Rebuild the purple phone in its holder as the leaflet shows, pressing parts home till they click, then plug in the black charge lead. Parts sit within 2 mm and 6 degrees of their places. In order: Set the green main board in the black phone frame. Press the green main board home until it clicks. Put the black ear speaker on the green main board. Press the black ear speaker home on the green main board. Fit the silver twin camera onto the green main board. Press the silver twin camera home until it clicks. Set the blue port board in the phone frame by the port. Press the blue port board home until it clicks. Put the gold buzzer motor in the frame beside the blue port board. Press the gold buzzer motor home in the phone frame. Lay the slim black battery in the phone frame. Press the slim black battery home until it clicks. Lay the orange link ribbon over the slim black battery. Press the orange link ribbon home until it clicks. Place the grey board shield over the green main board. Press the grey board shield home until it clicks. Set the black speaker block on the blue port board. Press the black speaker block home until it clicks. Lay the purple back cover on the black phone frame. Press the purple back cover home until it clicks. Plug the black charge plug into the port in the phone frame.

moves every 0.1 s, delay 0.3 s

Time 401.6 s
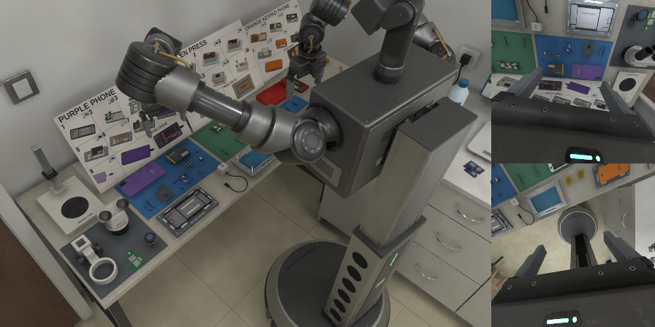C550 R545709505500600500578500563110e579622554 L438722474500600500422500437110e448629417

hold
B499500506
B496500520
L500500499 B493500539
L500500496 B491500554
B489499561
B489499559
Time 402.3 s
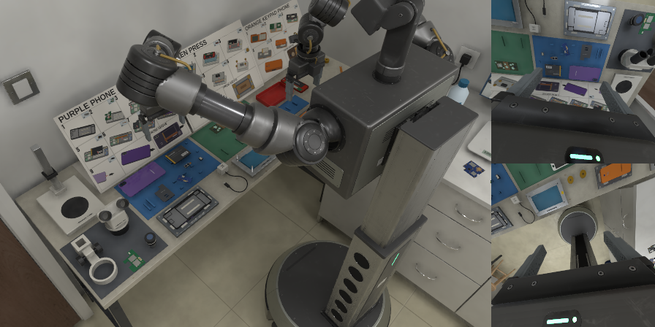C550 R543709503500600500575500566110e577622553 L437722469500600500424500434110e449629414

L501499499 B491500547
R501500502 B495500530
L500499505
R500501504 L499500505
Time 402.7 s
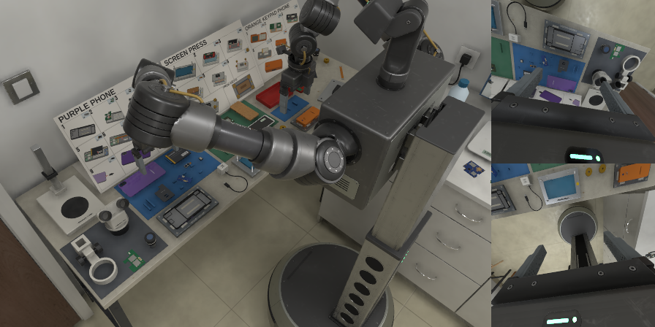C550 R536709489500600500563500577110e562622546 L438723437500600500437500423110e459629387

hold
hold
R501499498
hold
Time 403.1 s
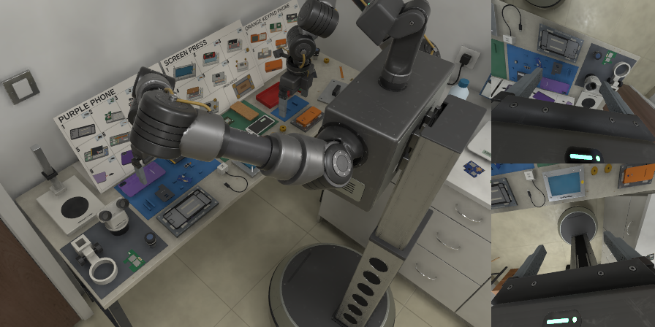C550 R535709487500600500561500580110e557622543 L439722432500600500439500420110e463629379

hold
hold
hold
hold
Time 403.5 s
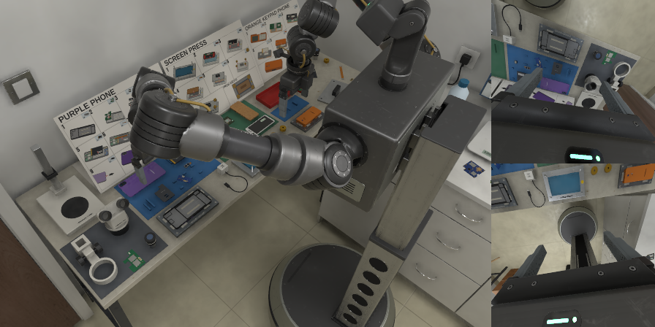C550 R536709487500600500561500580110e557622543 L439722432500600500439500420110e463629379

L500499497
L498497495
L497495492500500501500
L496494490501500501500
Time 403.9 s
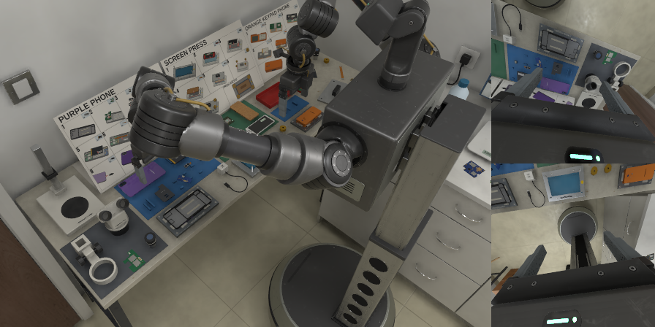C550 R535709487500600500561500580110e557622543 L439722432500600500439500421110e463629379

L495493486501501501500e506496486
L494492483501501501500e507494484
L494491480501501502500e508494482
L495490478502501502500e509496478
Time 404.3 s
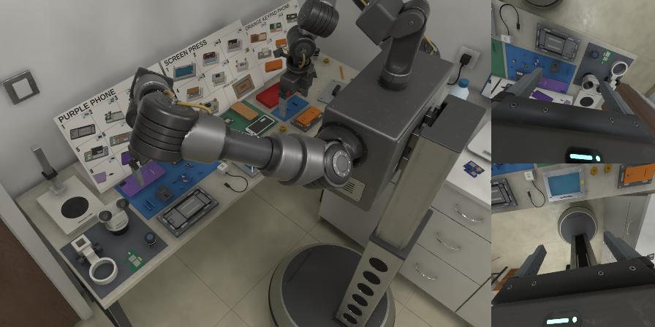C550 R535709487500600500561500580110e557622543 L438721429499600500439500421110e464629376

L495490476e511497475
L495490473502501501500e512498474
L496491472502501501500e513499472
L498492471503502501500e514501469
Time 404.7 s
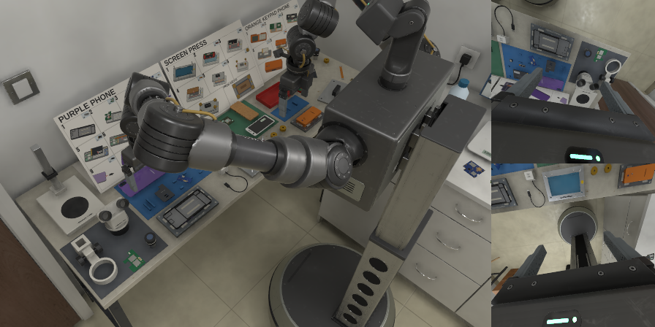C550 R535709487500600500561500580110e557622543 L435717420497600503438500422110e467627369

L500494471504503501500e514503468
L502496471505504500500e515506466
L504498472505504500500e515509466
L505501473505505500500e515513466
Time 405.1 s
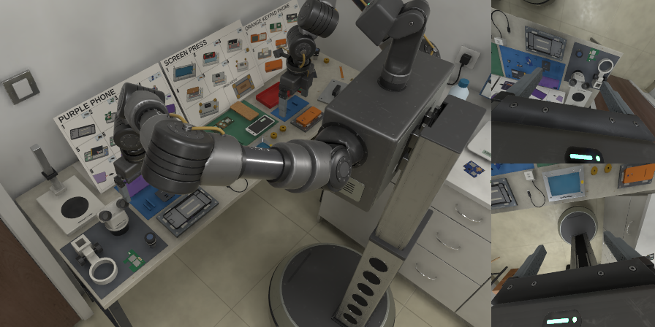C550 R535709487500600500561500580110e557622543 L434713409495600507436502423110e473627358

L507503476506506500500e515516467
L509507479507507499500e515520467
L512509484508508499500e513525469
L513512489509510499500e511528472
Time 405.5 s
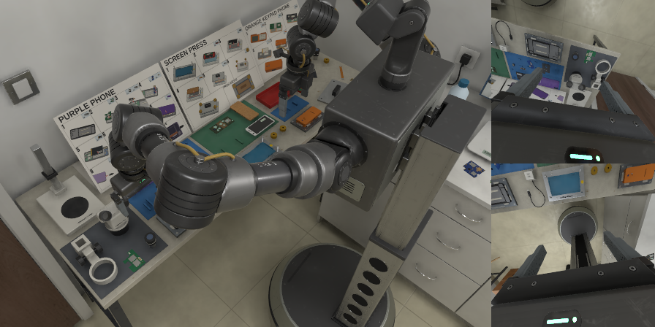C550 R535709487500600500561500580110e557622543 L435713399496599514432507427110e479630344

L514514495510511499500e509530475
L515516501510513499500e506533479
L517517507511515499500e503536483
L517517514512517500500e501537486
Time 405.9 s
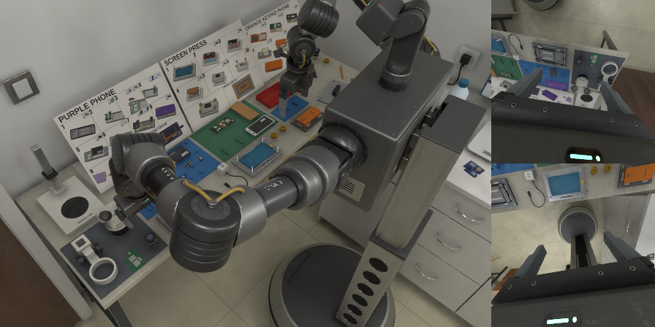C550 R535709487500600500561500580110e557622543 L440716392499597525424516437110e485640331

L518516520512518501500e497538492
L519515526512520502500e494539495
L520513531513522502500e490539501
L520509535513523503500e487537506
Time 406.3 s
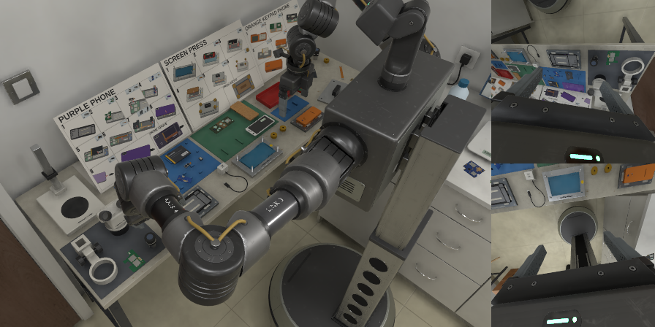C550 R535709487500600500561500580110e557622543 L447724396507591542412525460110e487654324

L520507539513525504500
L521504540512526506500
L522500542512527507500e479526520
L522497542512527508500e477517523
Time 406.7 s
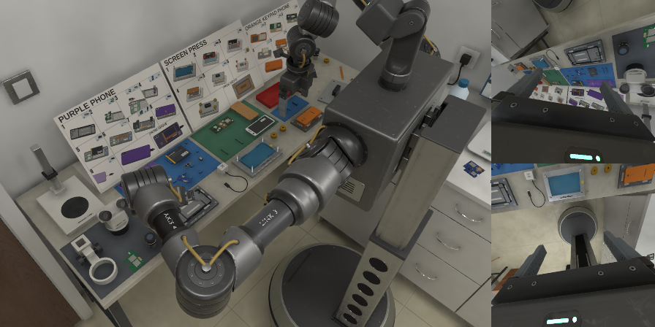C550 R535709487500600500561500580110e557622543 L455728409518583553403525493110e483669323

L522493542511528509500e476510528
L523492539510529510500e477509531
L523490537509529512500e476502533
L523489534509529512500e476497534
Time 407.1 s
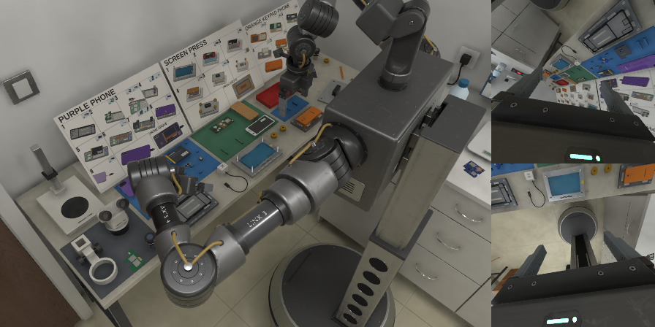C550 R535709487500600500561500580110e557622543 L462729423529577557405515528110e475680331

L522487530508529513500e477491535
L521487526507529513500e479486535
L518487522505527514500e482479534
L516488518504527515500e485475534
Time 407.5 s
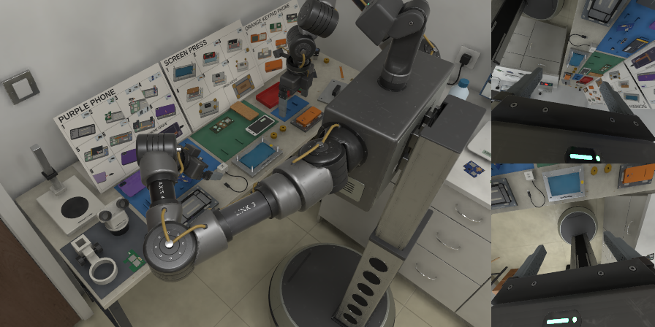C550 R535709487500600500561500580110e557622543 L470725438539575553423495564110e465681344

L514488514503526515500e489469532
L513488511502525515500e491468530
L510488508501524515500e494465528
L507488505500523515500e497464527
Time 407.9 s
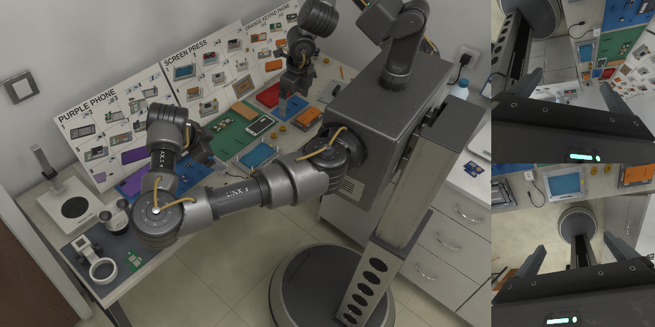C550 R535709487500600500561500580110e557622543 L478720449542581540461476589110e457674358

L504489502499521514500e500464522
L502489499498519514500e504462521
L500489497497518513500e506462519
L498489496497516513500e508464517
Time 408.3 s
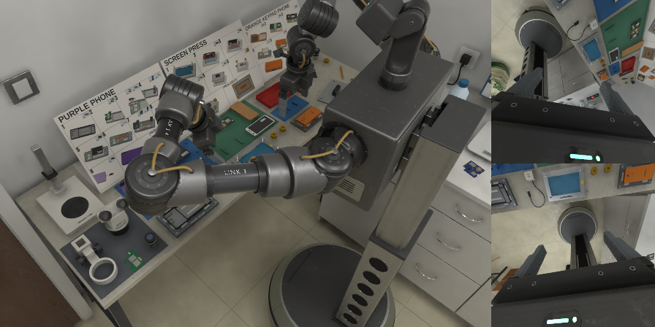C550 R535709487500600500561500580110e557622543 L481716451537588529493471595110e454660369

L496489495496515512500e509465515
L495489494496513512500e511467513
L495489494496512511500e512469511
L495490493496511510500e512472508
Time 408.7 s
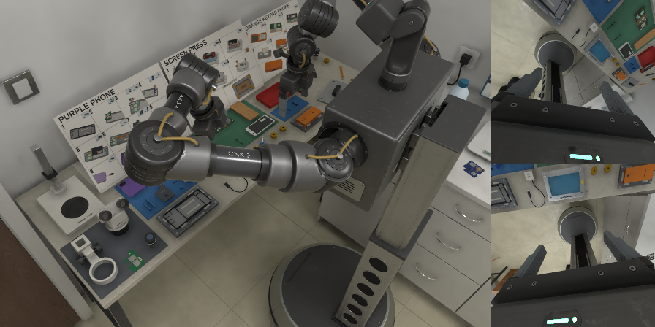C550 R535709487500600500561500580110e557622543 L481711450524596517525477594110e456646376

L494490493496509509500e512474507
L494490493496508508500e512477506
L495491494497507507500e511480505
L495492495497506506500e510483503
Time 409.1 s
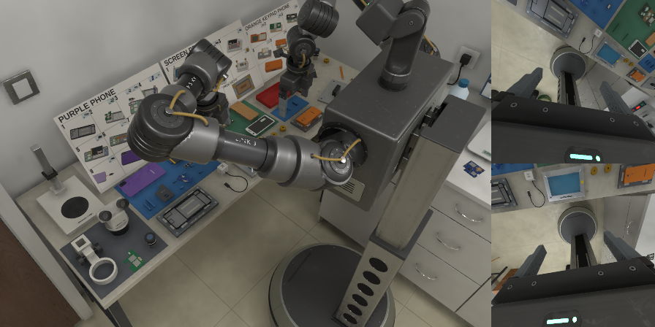C550 R535709487500600500561500580110e557622543 L479707448512599508543488590110e460633381

L496493495497504505500e509485503
L497495496498503504500e508489502
L498496497498502503500e506491501
L498498498499502502500e504494501
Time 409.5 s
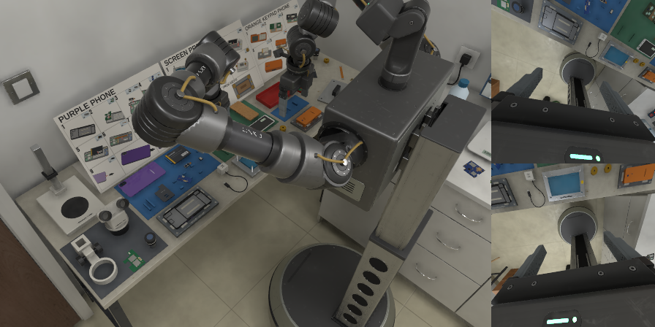C550 R535709487500600500561500580110e557622543 L477703445503600502552496585110e465625383

L499498499
hold
hold
hold
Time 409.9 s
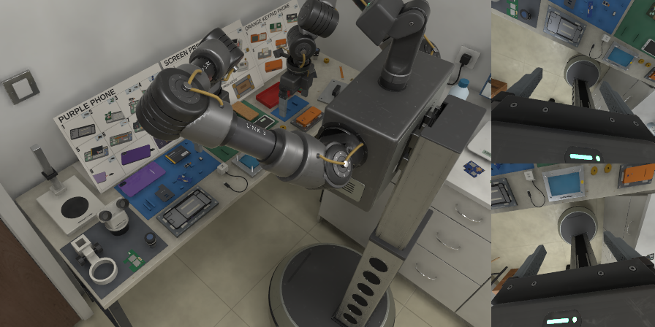C550 R535709487500600500561500580110e557622543 L476702444500600500554500584110e467621383

L491510493500494500460e500501494
L482521486500487500460e497508488
L472531479500481500460e491519482
L467535475500478500460e487528479
L464538473500477500460e486531477
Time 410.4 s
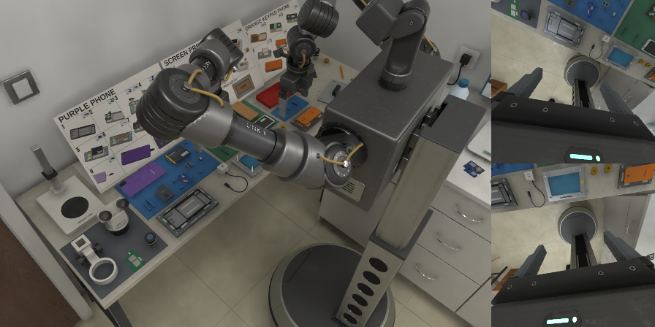C550 R535709487500600500561500580110e557622543 L476702444500600500554500584110e467621383

L464538473500477500471e488531477
L465538473500476500500
L465538473500476501500
L464538473500476501500
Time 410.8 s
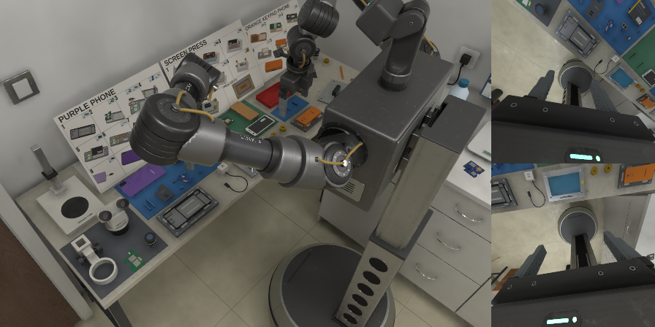C550 R535709487500600500561500580110e557622543 L463716434500600500526500596062e463631375

L464538473500476501500
L464538473500476500500
L464538473500476501500
L464538474500476501500
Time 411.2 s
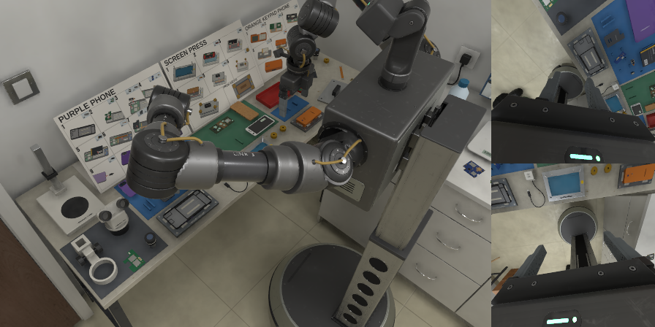C550 R536709487500600500561500580110e557622543 L449731423501600500494500600047e460643366

L465538474500476501500e496532492
L464538474500476501500e496533494
L464538474500477501500e496533497
L465538475500476501500e496531501
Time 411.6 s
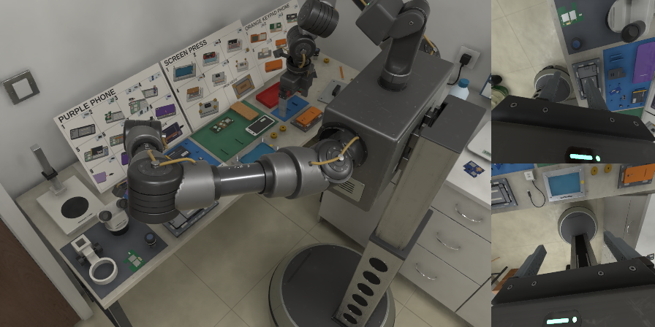C550 R535709487500600500561500580110e557622543 L435747412501600500462500592047e458654360

L469538477500477500500
L477539484500484501500
Re500501500 L486538491500493501500e497525507
L494534497
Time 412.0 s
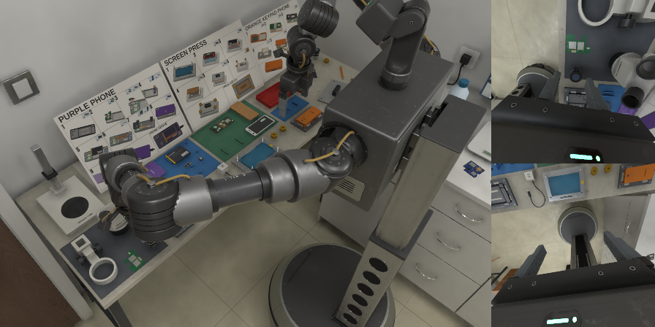C550 R535709487500600500561500580110e557622543 L422762401501600500434501575047e457667359

L498529500501499501500
L500517502
L501507501
hold
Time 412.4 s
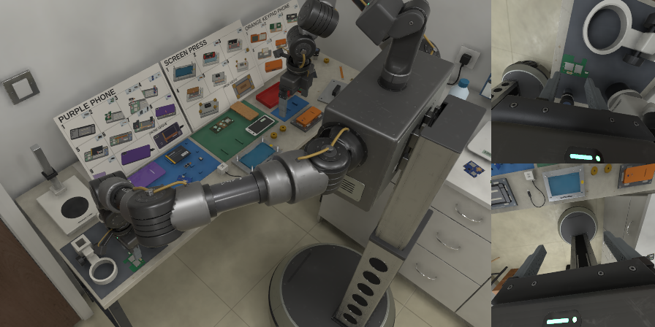C550 R535709487500600500561500580110e557623543 L415778395501600500424501565047e455677362

hold
hold
L497508495
L494516491
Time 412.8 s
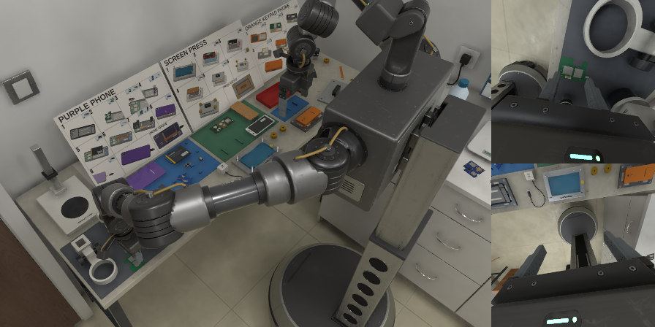C550 R535709487500600500561500580110e557623543 L415782396500600500424500564047e455679363

L495518491499499500500
L497514497
L500507500
hold
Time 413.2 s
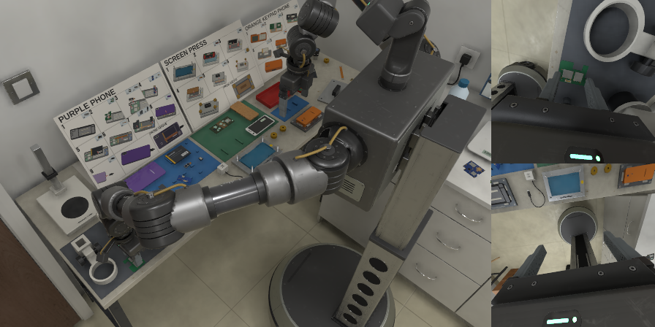C550 R536709487500600500561500580110e557623543 L414785394500600500423500564047e455681363

hold
hold
hold
L500501500500500500485
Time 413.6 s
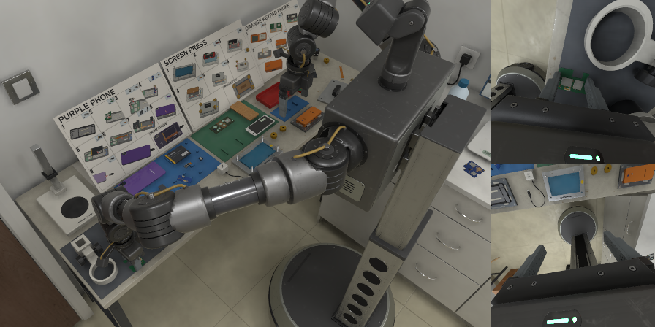C550 R536709487500600500561500580110e557623543 L414788393500600500423500564047e455683364

hold
hold
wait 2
L500496500
L500491500
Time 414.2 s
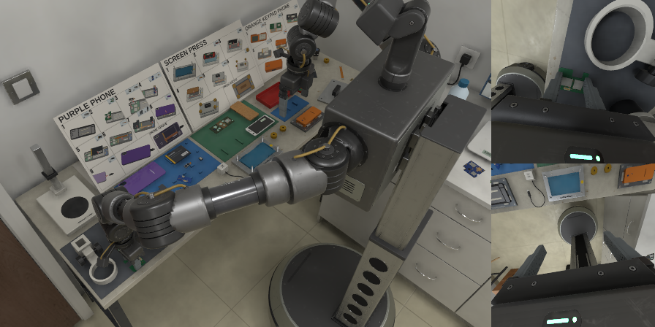C550 R536709487500600500561500580110e557623543 L414788393500600500423500564040e455683364

L500486500
L500484500
L500488500
hold
hold
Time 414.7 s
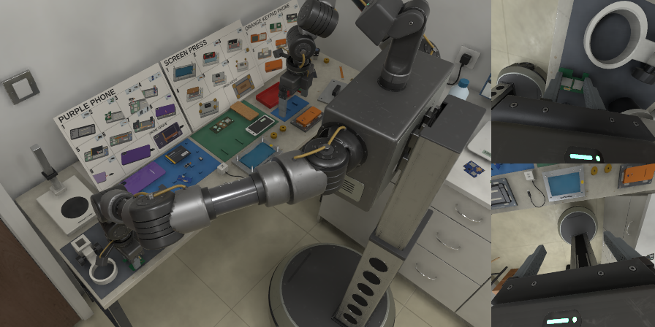C550 R535709487500600500561500580110e557623543 L414787393500600500423500564040e455681363

hold
L500487500
L501474501
L506465507
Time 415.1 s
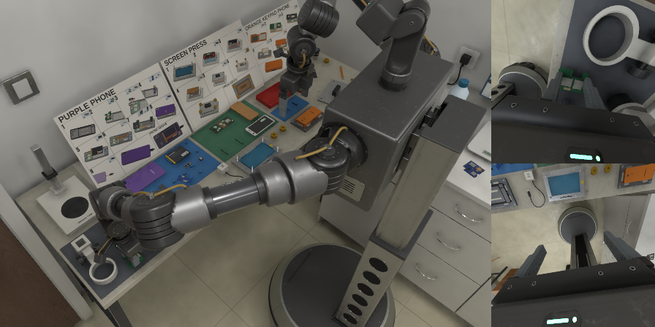C550 R535709487500600500561500580110e557623543 L414783393500600500423500564040e455680362

L512467514500501499500e501481496
L521479526
L528492536500502499500
L533500542
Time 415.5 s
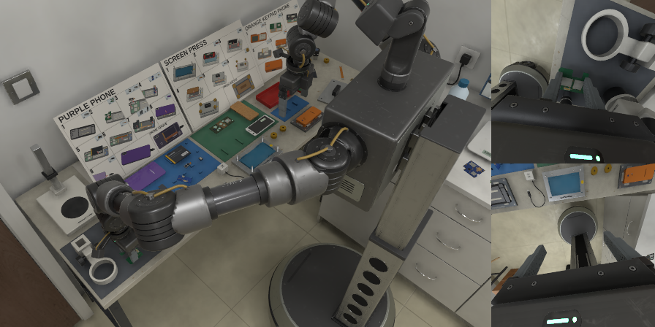C550 R535709487500600500561500580110e557623543 L414775394500600500423500564040e456676360

L533501542500502500500
L533504541
L532509540500502500500e492502527
L530518538
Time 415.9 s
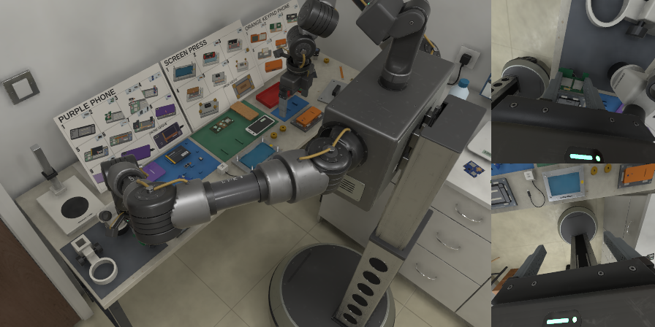C550 R535709487500600500561500580110e557622543 L424769407500600500424500565040e455673362

L527526533500501499500
L520528524
L512524515501501500500
L505514507
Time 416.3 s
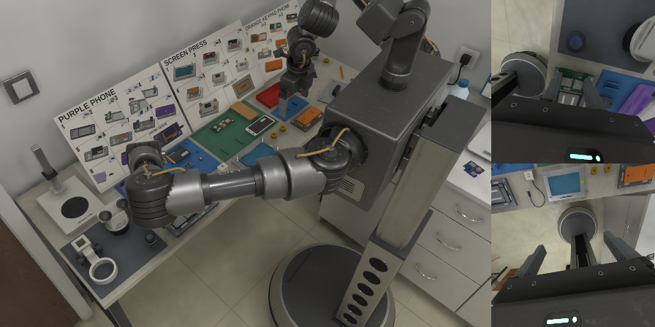C550 R536709487500600500561500580110e557622543 L435772421500600500426500567040e452674373

hold
L500500500500500500500
hold
hold
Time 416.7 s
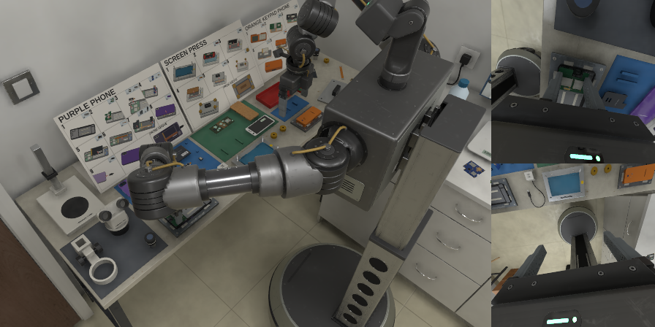C550 R535709487500600500561500580110e557622543 L442782431500600500426500568040e450680380

L501504500
L501507499
L501506499
L500502500500500500510
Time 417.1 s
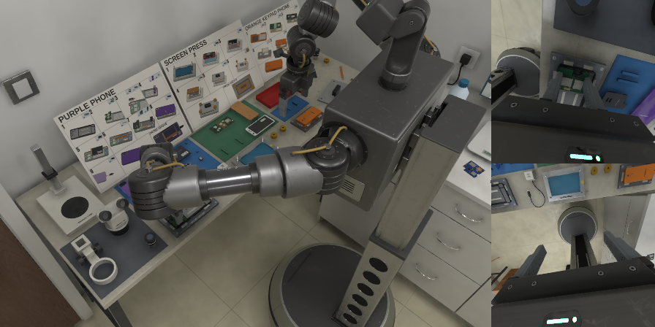C550 R535709487500600500561500580110e557622543 L442783431500600500426500568040e450680380

L500500500500500500506
hold
hold
hold
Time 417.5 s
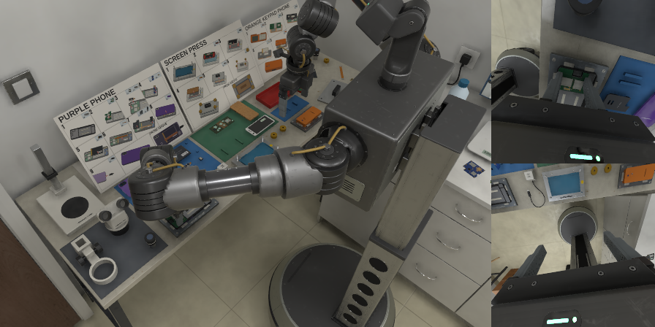C550 R535709487500600500561500580110e557622543 L442785431500600500426500568040e450682380

L500497500
L500494500
L500494501
hold
hold
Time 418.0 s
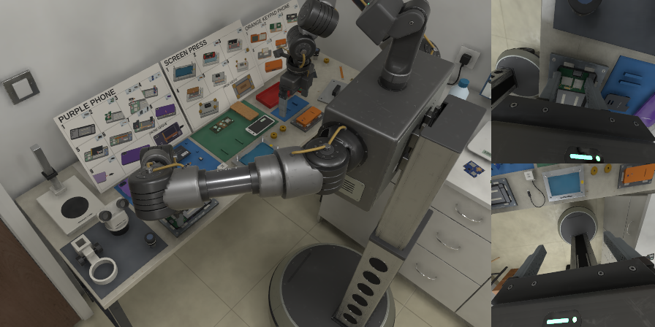C550 R535709487500600500561500580110e557622543 L442784431500600500426500568046e450681380

hold
L501501501500500500460
L502502502500500500460
L503502503500500500460
L503503504500500500461
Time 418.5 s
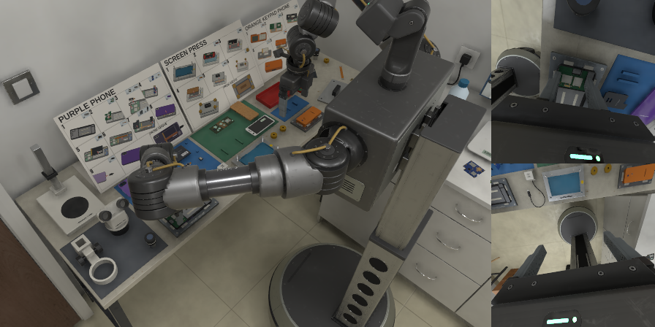C550 R535709487500600500561500580110e557622543 L442783431500600500426500568046e450681380

L502504503
L501506502
L501507500
L500508500
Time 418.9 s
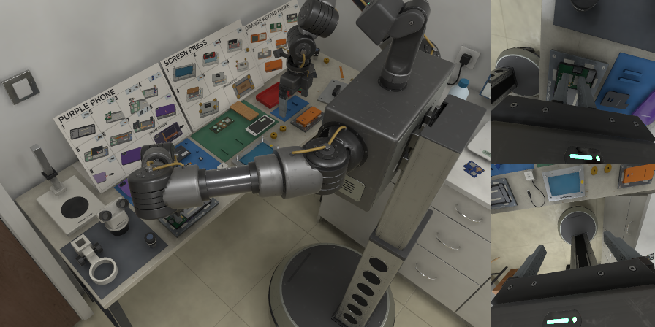C550 R535709487500600500561500580110e557622543 L443784432500600500426500568011e450681381

L500510500
L500512500
hold
L500512500
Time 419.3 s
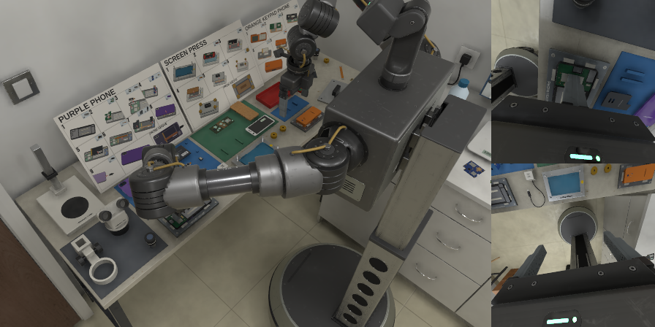C550 R536709487500600500561500580110e557622543 L443785432500600500426500568000e450682382

hold
hold
L500499500
L501487503500500500524e499489501
L505483520500500500500
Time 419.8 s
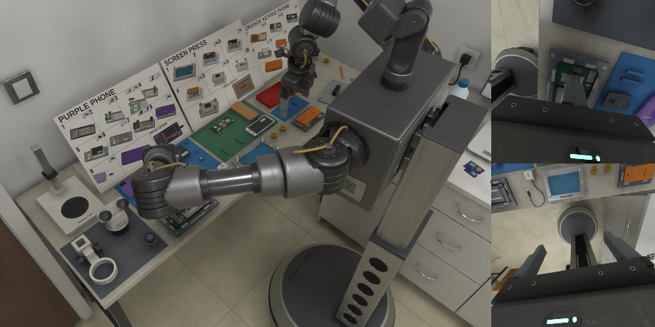C550 R536709487500600500561500580110e557623543 L443785432500600500426500568000e450683382

L511486538500501500500
L515493551
L514497555500502500500
L514500556500502500500
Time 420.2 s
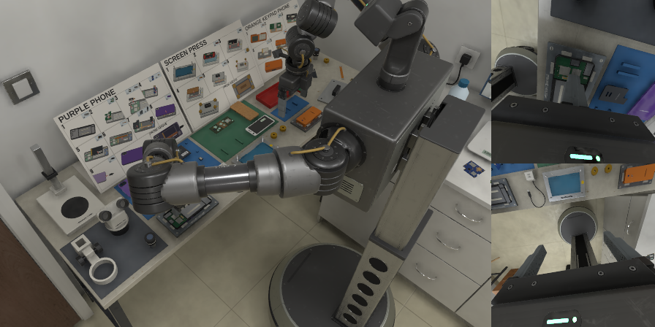C550 R535709487500600500561500580110e557623543 L444781437500600500427500568006e450680384

L514501555e506502555
L514500554500501500500e509502555
L514499555500502500500e513500553
L515498556
